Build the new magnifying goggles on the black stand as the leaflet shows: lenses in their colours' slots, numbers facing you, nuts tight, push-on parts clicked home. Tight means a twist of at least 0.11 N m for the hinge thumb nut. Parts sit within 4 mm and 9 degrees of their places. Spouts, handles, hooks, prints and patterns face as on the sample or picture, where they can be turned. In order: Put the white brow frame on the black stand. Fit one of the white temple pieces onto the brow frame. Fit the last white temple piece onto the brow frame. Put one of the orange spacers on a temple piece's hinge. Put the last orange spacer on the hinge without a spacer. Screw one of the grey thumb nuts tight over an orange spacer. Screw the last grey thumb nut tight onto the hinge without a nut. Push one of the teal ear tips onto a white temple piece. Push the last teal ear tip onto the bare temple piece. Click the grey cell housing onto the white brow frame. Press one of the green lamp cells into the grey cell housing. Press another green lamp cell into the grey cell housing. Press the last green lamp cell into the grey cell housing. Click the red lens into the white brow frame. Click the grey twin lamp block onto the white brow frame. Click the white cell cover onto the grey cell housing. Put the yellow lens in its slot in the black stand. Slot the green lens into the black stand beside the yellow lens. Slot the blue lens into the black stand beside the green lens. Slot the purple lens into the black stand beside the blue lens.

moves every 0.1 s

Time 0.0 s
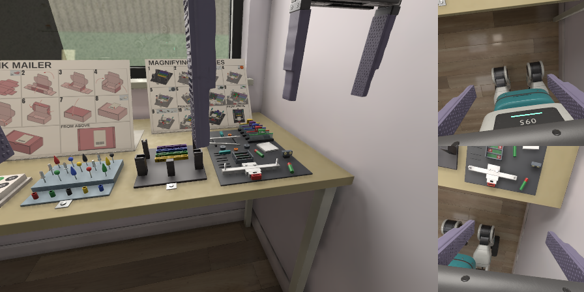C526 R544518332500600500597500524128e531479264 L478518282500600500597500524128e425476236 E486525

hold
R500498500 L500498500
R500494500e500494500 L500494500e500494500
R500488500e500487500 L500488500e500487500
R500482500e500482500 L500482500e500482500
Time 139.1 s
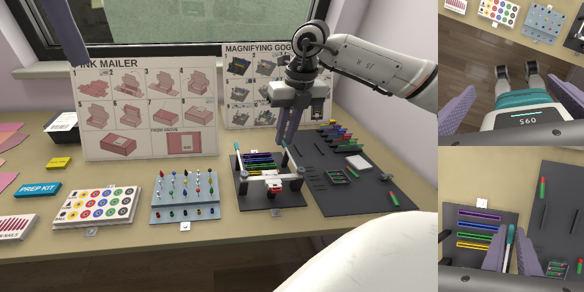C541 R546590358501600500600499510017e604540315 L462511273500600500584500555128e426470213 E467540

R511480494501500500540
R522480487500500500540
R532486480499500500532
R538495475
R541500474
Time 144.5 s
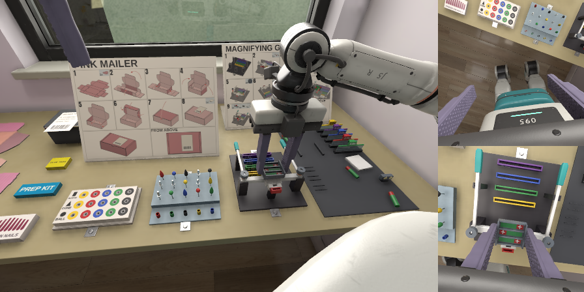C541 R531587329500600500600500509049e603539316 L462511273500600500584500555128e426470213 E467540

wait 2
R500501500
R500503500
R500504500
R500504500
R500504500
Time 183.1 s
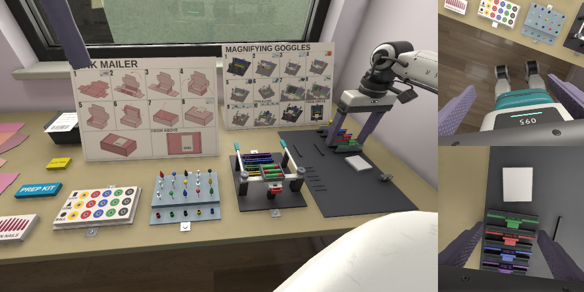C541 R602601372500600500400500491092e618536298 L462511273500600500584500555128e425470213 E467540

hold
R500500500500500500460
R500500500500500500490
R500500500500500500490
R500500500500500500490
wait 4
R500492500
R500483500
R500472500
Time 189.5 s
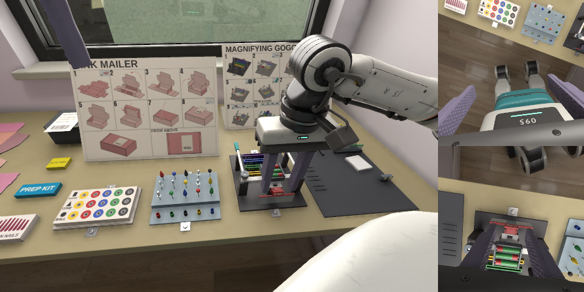C541 R532589317500600501400500491051e604544315 L462511273500600500584500555128e425470213 E467540

R499500502500500500470
hold
R501500500500500500486
hold
R500501500
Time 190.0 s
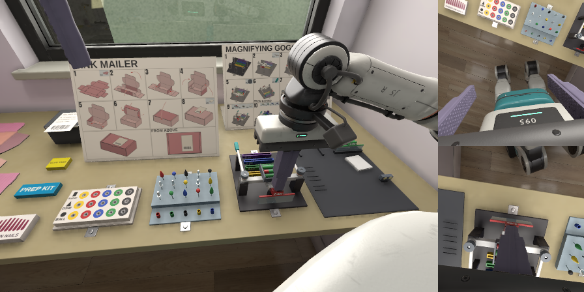C541 R532589318500600501400500491000e604545315 L462511273500600500584500555128e426470213 E467540

R500504502
R500507504
R500508505
R500510506
R501513508
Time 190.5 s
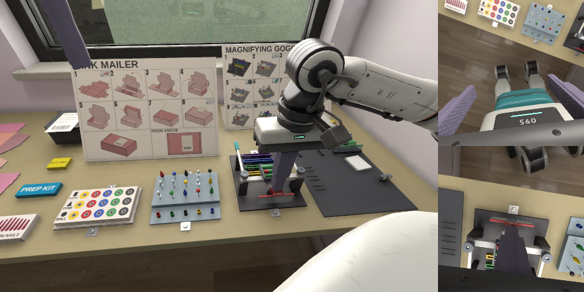C540 R532590319500600500400500490000e604545315 L462511273500600500584500555128e425470213 E467540

R501516510
R501517510
hold
hold
R501510507
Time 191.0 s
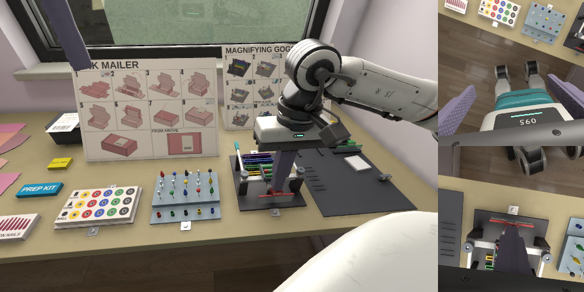C540 R532591320500600498400500490000e604545316 L461511273500600501584500555128e425470214 E467540

R500502503
R500490500
R503478499503500500540
R518476501502500500540
R536484506500500500540
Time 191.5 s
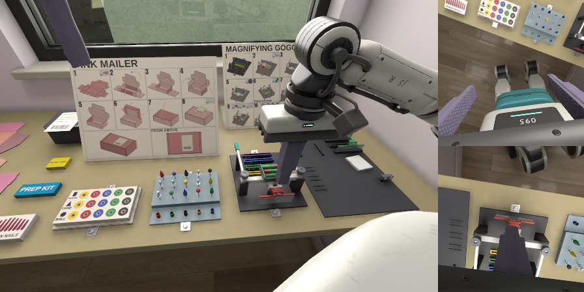C541 R536583319500600501400500491008e606543314 L462511273500600500584500555128e426470213 E467540

R547492509500500500534
R550497510500500500500
R551500511e532476443
R551500511
R551500511
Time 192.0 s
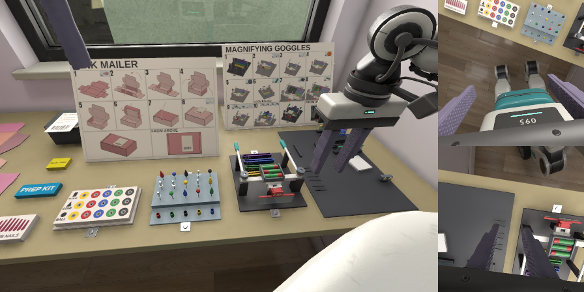C541 R562581324500600500400500491042e624530285 L462511273500600500584500555128e425470213 E467540

R551500511
R551500511
R551500511e505496471
R552500511e503499478
R551501511e502500483
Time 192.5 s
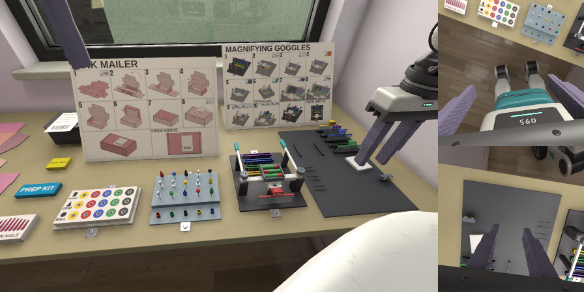C541 R588581330499600500400499491042e628526266 L461511273500600500584500555128e425470213 E467540

R550504511
R547510510
R536523508
R522533505
R510531503
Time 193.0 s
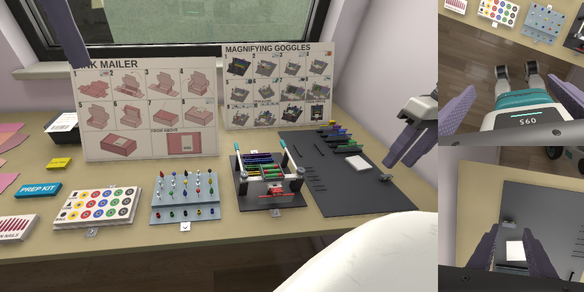C541 R612591335499600500400499491042e629526262 L462511273500600500584500555128e425470213 E467540

R503521501
R500510500
R499503500
hold
hold
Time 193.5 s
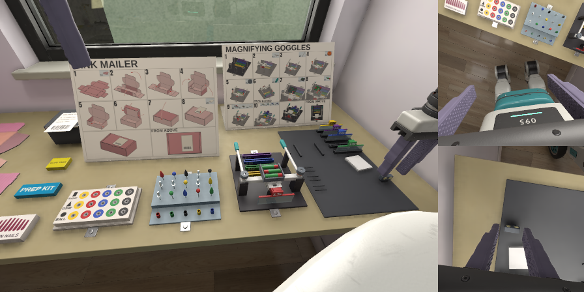C541 R613596335500600500400500491042e629526262 L461511273500600500584500555128e425470213 E467540

R499506499500502500500e501505499
R498513498500503500500
R498514499500502500500
R500512499
R500507500
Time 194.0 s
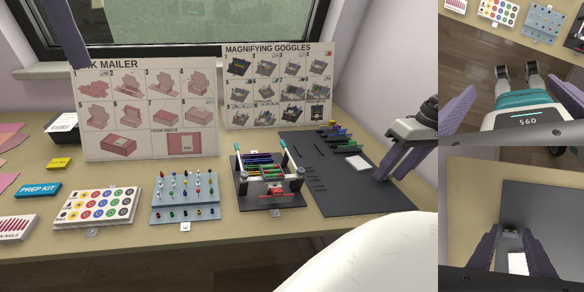C541 R612601335500600500400500494042e629528262 L462511273500600500584500555128e425470213 E467540

hold
hold
R500500500500500500460
R500500500500500500460
R500500500500500500460
R500500500500500500466
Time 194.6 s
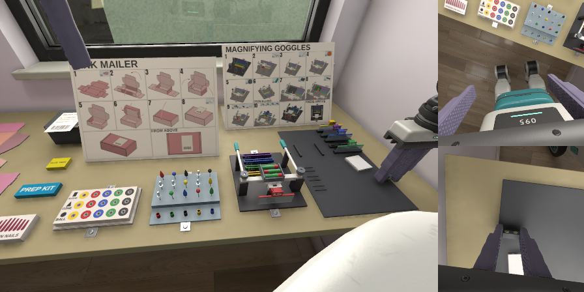C541 R612602335500600500400500494029e629528262 L461511273500600500584500555128e425470213 E467540

hold
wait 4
R500492500
R500483500
R500471500
R498463499
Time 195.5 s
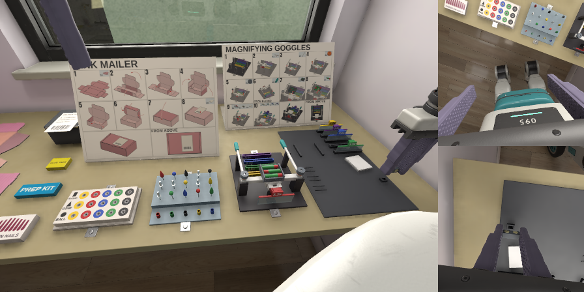C541 R612593335500600501400500494029e629527261 L461511273500600500584500555128e425470213 E467540

R488460497e499497504
R476462496e499499508
R463475493e499500510
R454490491e499501512
R450498491499499501500e499502516
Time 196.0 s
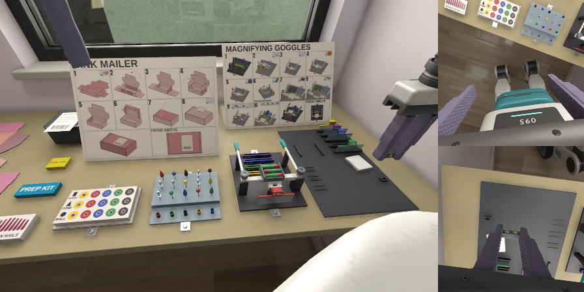C541 R595579331501600501400501494029e628526265 L462511273500600500584500555128e426470213 E467540

R449500491499499501500e498503521
R450500490
R450500490
R450501490500499501500
R449501491
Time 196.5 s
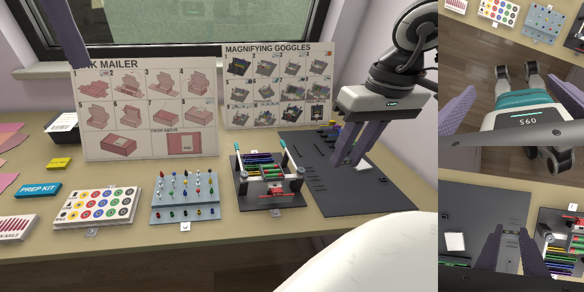C541 R570579327501600500400501492029e626528280 L461511273500600500584500555128e426470213 E467540

R449500491
R450500490
R450500490500499500500
R451502491
R456509492e462524544
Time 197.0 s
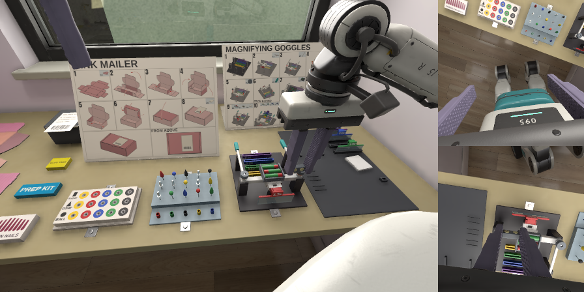C541 R540580321501600501400501491029e610541309 L462511273500600500584500555128e426470213 E467540

R464515494e469515529
R479518496
R493517498
R499510499
hold
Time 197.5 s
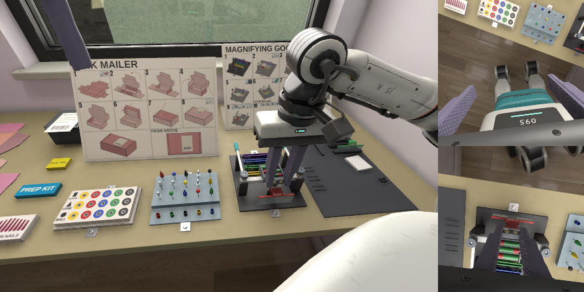C541 R532588319501600501400501491029e602546316 L462511273500600500584500555128e425470213 E467540

hold
hold
hold
R500502501499499500500
R500503501
R500504500
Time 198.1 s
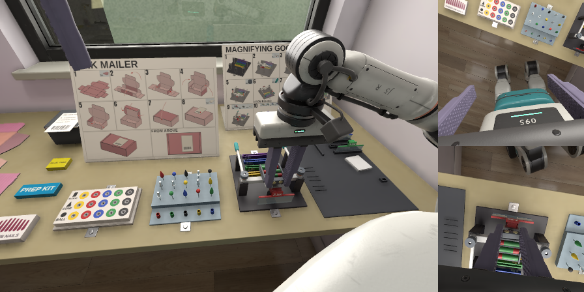C541 R532588320501600500400501490029e602546316 L461511273500600500584500555128e425470213 E467540

R500504500
R500505500
R500505500
R500505500
R500505500
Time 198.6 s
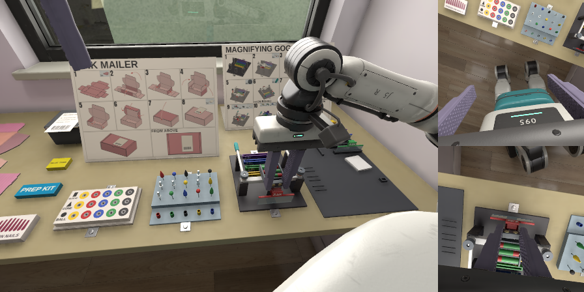C541 R532590320501600500400501490029e603546316 L461511273500600500584500555128e425470213 E467540

R500507500
R500509500
R500511500
R500513500
R500501501500500500500
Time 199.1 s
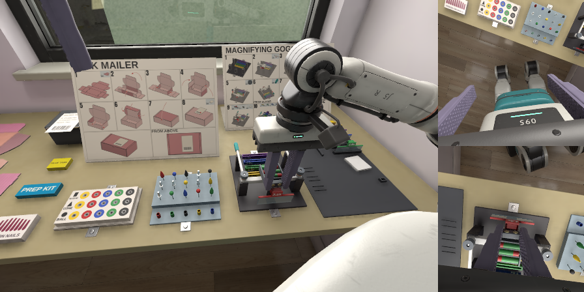C540 R532590320500600501400500490029e603546316 L462512273500600500584500555128e425470213 E467540

R500501500499500500500
hold
hold
hold
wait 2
R500504499
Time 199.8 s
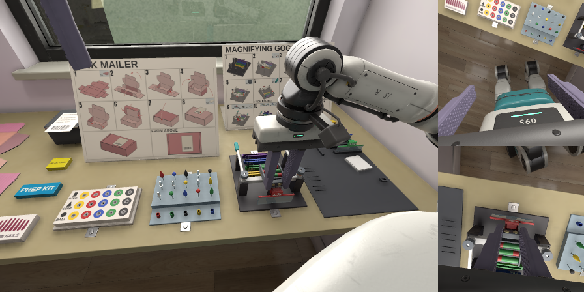C541 R532590320500600500400500491029e603546316 L462511273500600500584500555128e425470213 E467540

R500506499
R501509499
R501511499
R501513499
R500516499
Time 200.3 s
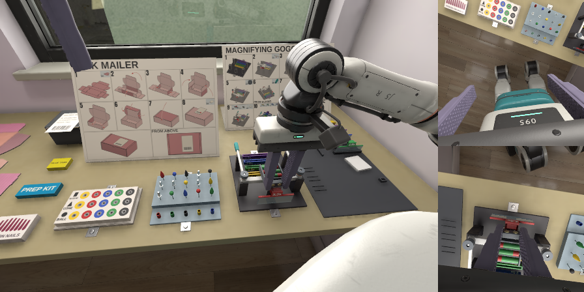C540 R532591320500600501400500491029e604546316 L462512273500600500584500555128e425470213 E467540

R500518499
R500520499
R500520499
hold
hold
R500515499
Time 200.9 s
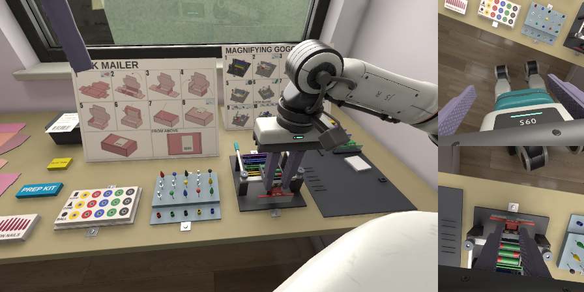C540 R532591320500600502400500491029e604546316 L462512273500600500584500555128e425470213 E467540

R500511499
R500506499
R500502499499500500510
R500501499499500500509
hold
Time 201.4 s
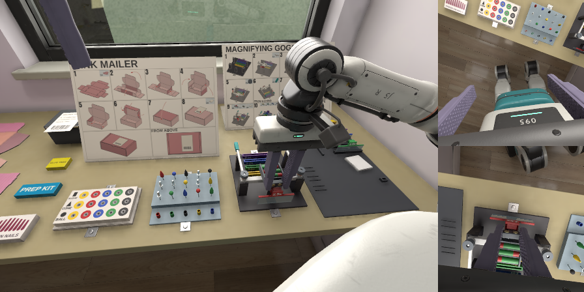C541 R532590319500600500400500491037e603546315 L461511273500600500584500555128e425470213 E467540

hold
hold
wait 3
R501492501500499500500
R504484502500498500520
R514480506500490500500
